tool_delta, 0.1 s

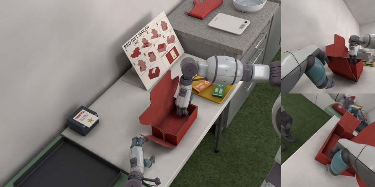R 137 1306 1209, 13 97 21, -52 25 -82, 4, tips 19 43 153, 26 66 153, 5 67 152. L -67 1261 932, 38 57 73, 38 62 -69, 66, tips 22 -14 153, 30 -101 155, 6 -102 154. Base. Camera 1338, -6 69 72, 100 8 0

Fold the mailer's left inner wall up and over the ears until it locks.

R500501505501500500496t506536485i503479490m501494498 L511484505501499514501t500500500i500500500m500500500 B500500500
